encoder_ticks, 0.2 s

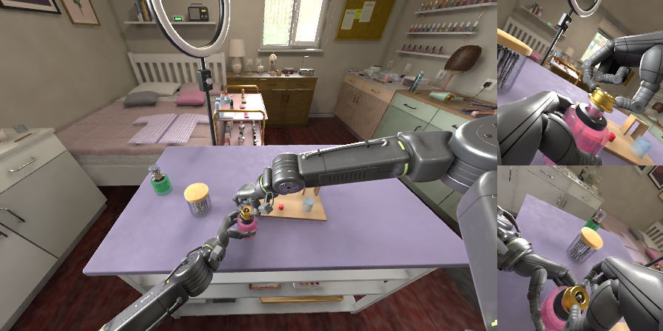R joints 111 32 -116 117 82 -37 36, 459 8 105, -9 2 -100, 57 82 -4, 15, tips 14 20 91, 14 57 92, 5 37 53, -8 35 47, -18 35 43. L joints 5 33 -45 125 -23 -29 126, 461 1 48, 34 -91 -22, -94 -33 -10, 56, tips 13 -5 104, 17 -73 105, 3 -73 105, -11 -74 102, -23 -71 92. Torso joints 699. Base. Camera 160 4 520, 78 0 -62, 0 -100 0
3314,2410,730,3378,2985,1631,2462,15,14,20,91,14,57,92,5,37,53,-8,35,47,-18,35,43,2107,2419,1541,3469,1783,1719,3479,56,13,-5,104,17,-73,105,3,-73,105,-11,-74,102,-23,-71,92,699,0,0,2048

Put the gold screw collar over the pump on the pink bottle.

3307,2413,729,3378,2976,1639,2465,0,14,32,87,17,44,86,5,37,53,-9,35,47,-18,35,43,2107,2419,1541,3470,1783,1718,3479,42,13,-40,97,17,-55,104,4,-64,104,-10,-69,102,-22,-68,92,699,0,0,2048
